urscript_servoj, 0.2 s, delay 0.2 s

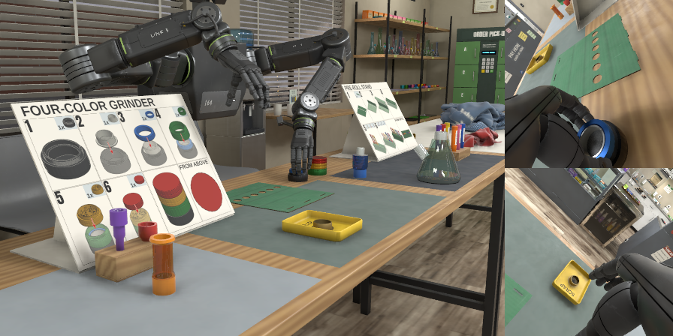R joints 65 82 -44 124 76 -81 39, 456 -340 247, 0 0 -100, 100 0 0, 81, tips 13 -10 103, 18 89 104, 3 89 105, -11 90 102, -24 88 86. L joints 108 31 -136 128 -144 24 -117, 375 29 34, 0 0 -100, -39 92 0, 43, tips 13 -11 104, 17 -67 105, 3 -67 105, -10 -61 102, -23 -63 92. Torso joints 650. Base. Camera 1129 -1309 319, -55 81 -18, 83 56 0
servoj([1.1345, 1.4361, -0.7665, 2.1572, 1.3178, -1.4120, 0.6867]) # right
rq_move(0) # right
set_thumb([0.013, -0.010, 0.103]) # right
set_index([0.018, 0.089, 0.104]) # right
set_middle([0.003, 0.089, 0.105]) # right
set_ring([-0.011, 0.090, 0.102]) # right
set_little([-0.024, 0.088, 0.086]) # right
servoj([1.8837, 0.5461, -2.3778, 2.2392, -2.5167, 0.4210, -2.0385]) # left
rq_move(119) # left
set_thumb([0.013, -0.011, 0.104]) # left
set_index([0.017, -0.067, 0.105]) # left
set_middle([0.003, -0.067, 0.105]) # left
set_ring([-0.010, -0.061, 0.102]) # left
set_little([-0.023, -0.063, 0.092]) # left
set_torso([0.650])
set_base([0.000, 0.000, 0.0000])

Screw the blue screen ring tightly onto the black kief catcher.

servoj([1.1370, 1.4367, -0.7645, 2.1579, 1.3206, -1.4149, 0.6865]) # right
servoj([1.9109, 0.5683, -2.3526, 2.2598, -2.4219, 0.4322, -2.1144]) # left
rq_move(108) # left
set_thumb([0.013, -0.009, 0.104]) # left
set_index([0.018, -0.068, 0.105]) # left
set_middle([0.003, -0.069, 0.105]) # left
set_ring([-0.010, -0.062, 0.102]) # left
set_little([-0.023, -0.065, 0.092]) # left
set_torso([0.649])
